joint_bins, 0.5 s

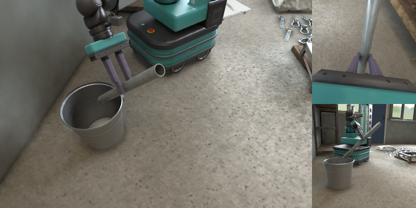R joints -35 101 208 28 -81 110, 632 565 454, -1 57 -82, 96 23 15, 33. Torso joints 16. Camera 797 1017 927, -34 -54 -77, -83 56 -3

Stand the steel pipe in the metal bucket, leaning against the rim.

156 103 125 158 138 90 47 128
